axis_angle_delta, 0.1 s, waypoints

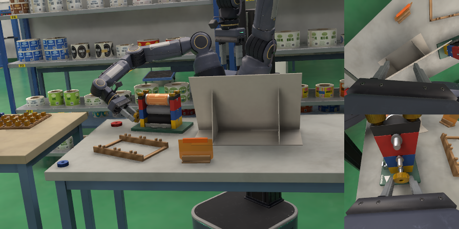R 534 -150 49, -37 69 -62, 88 47 0, 41. L 427 373 323, 0 0 -100, -1 -100 0, 66. Base. Camera 1567 1494 565, -58 -77 -26, -78 62 -8

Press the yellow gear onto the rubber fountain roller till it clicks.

right position: 0.0 0.1 0.1; rotation: -0.58 0.77 -0.26 0.4; gripper: 3.1
left position: 0.0 0.0 0.0; rotation: -0.03 0.19 -0.98 0.3
base: 0.0 0.0 0.0
